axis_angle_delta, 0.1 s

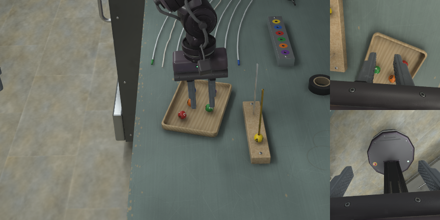R 304 42 310, 0 0 -100, 0 -100 0, 110. L 421 496 83, 6 1 -100, -76 -65 -5, 29. Camera 994 -236 817, -53 57 -63, 75 66 -4

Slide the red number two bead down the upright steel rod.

right position: 0.0 0.0 0.0; rotation: 0.87 -0.48 -0.13 0.1
left position: -2.4 -0.5 -0.1; rotation: 0.45 0.41 -0.80 17.0
